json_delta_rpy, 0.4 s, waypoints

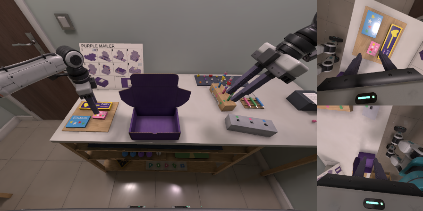R 460 -275 1040, 0 43 -90, -100 0 0, 29. L 533 326 890, 0 8 -100, 89 45 4, 67. Base. Head 0 48. Camera 149 0 1326, 67 0 -74, 0 -100 0

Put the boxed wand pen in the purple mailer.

{"right": {"position": {"x": 0.0, "y": -0.2, "z": -0.1}, "rotation": {"roll": 0.0, "pitch": 0.0, "yaw": -0.1}}, "left": {"position": {"x": 87.8, "y": 59.3, "z": -14.1}, "rotation": {"roll": 2.7, "pitch": 3.8, "yaw": -27.7}}, "head": {"pan": -0.1, "tilt": -0.1}}
